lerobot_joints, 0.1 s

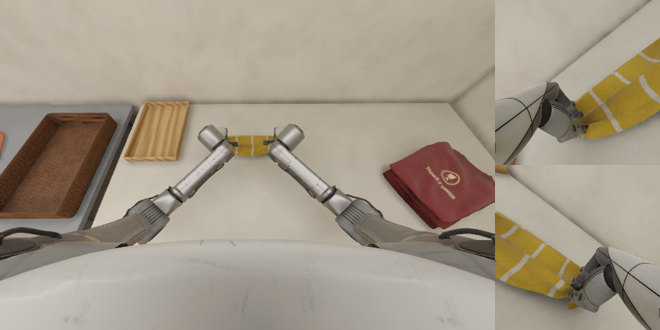R joints 20 18 -39 93 -1 -70 49, 629 -140 38, 1 0 -100, 100 -2 1, 0, tips 16 36 134, 23 49 134, 6 52 135, -11 51 131. L joints 20 14 -38 89 -3 -67 45, 636 114 27, 1 0 -100, -100 2 -1, 0, tips 17 -40 135, 25 -52 135, 6 -52 135, -11 -51 132. Torso joints 859. Base. Head 0 60. Camera 121 0 740, 49 0 -87, 0 -100 0
{"right_j1.pos": 19.6, "right_j2.pos": 18.0, "right_j3.pos": -38.8, "right_j4.pos": 93.0, "right_j5.pos": -1.1, "right_j6.pos": -69.6, "right_j7.pos": 48.7, "right_grip.pos": 0, "right_thumb_x.pos": 16.1, "right_thumb_y.pos": 35.6, "right_thumb_z.pos": 133.5, "right_index_x.pos": 23.3, "right_index_y.pos": 49.0, "right_index_z.pos": 133.9, "right_middle_x.pos": 6.0, "right_middle_y.pos": 51.7, "right_middle_z.pos": 135.3, "right_ring_x.pos": -11.3, "right_ring_y.pos": 51.0, "right_ring_z.pos": 130.9, "left_j1.pos": 19.8, "left_j2.pos": 13.7, "left_j3.pos": -37.7, "left_j4.pos": 88.9, "left_j5.pos": -2.9, "left_j6.pos": -66.8, "left_j7.pos": 45.0, "left_grip.pos": 0, "left_thumb_x.pos": 16.7, "left_thumb_y.pos": -39.5, "left_thumb_z.pos": 134.7, "left_index_x.pos": 25.2, "left_index_y.pos": -51.7, "left_index_z.pos": 134.9, "left_middle_x.pos": 6.4, "left_middle_y.pos": -51.9, "left_middle_z.pos": 135.0, "left_ring_x.pos": -11.2, "left_ring_y.pos": -51.2, "left_ring_z.pos": 131.6, "t1.pos": 859.2, "forward.pos": 0.0, "left.pos": 0.0, "turn_left.pos": 0.0, "pan.pos": 0.1, "tilt.pos": 60.3}

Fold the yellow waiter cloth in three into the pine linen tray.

{"right_j1.pos": 20.2, "right_j2.pos": 18.0, "right_j3.pos": -38.5, "right_j4.pos": 93.4, "right_j5.pos": -0.6, "right_j6.pos": -70.5, "right_j7.pos": 48.3, "right_grip.pos": 0, "right_thumb_x.pos": 18.0, "right_thumb_y.pos": 55.8, "right_thumb_z.pos": 126.5, "right_index_x.pos": 21.3, "right_index_y.pos": 39.5, "right_index_z.pos": 129.7, "right_middle_x.pos": 6.3, "right_middle_y.pos": 45.5, "right_middle_z.pos": 132.3, "right_ring_x.pos": -11.3, "right_ring_y.pos": 50.8, "right_ring_z.pos": 130.8, "left_j1.pos": 20.4, "left_j2.pos": 13.8, "left_j3.pos": -37.3, "left_j4.pos": 90.3, "left_j5.pos": -2.3, "left_j6.pos": -68.5, "left_j7.pos": 44.5, "left_grip.pos": 0, "left_thumb_x.pos": 19.7, "left_thumb_y.pos": -62.4, "left_thumb_z.pos": 125.7, "left_index_x.pos": 21.4, "left_index_y.pos": -39.5, "left_index_z.pos": 129.8, "left_middle_x.pos": 5.7, "left_middle_y.pos": -46.5, "left_middle_z.pos": 132.6, "left_ring_x.pos": -11.2, "left_ring_y.pos": -51.2, "left_ring_z.pos": 131.7, "t1.pos": 859.3, "forward.pos": 0.2, "left.pos": 0.0, "turn_left.pos": 0.0, "pan.pos": 0.0, "tilt.pos": 60.3}
